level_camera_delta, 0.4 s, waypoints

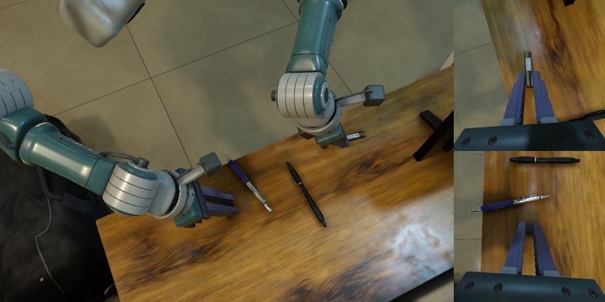R -24 656 221, 52 84 18, 32 0 -95, 13. L 181 630 338, 44 88 19, 21 11 -97, 12. Camera 671, -4 89 45, 100 4 0

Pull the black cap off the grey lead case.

R500501500500500500496 L516504505490465501497
